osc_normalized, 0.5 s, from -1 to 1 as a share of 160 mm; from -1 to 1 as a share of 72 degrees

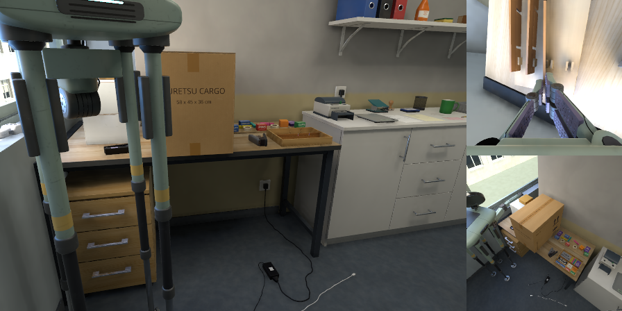R 998 -151 793, 31 -20 -93, -94 10 -33, 3. Base. Camera -916 173 1194, 76 -56 -33, -59 -81 2

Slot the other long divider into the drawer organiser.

[-0.047, 0.044, 0.004, 0.001, 0.042, 0.093, 1.00, 0.000, 0.000, 0.000]
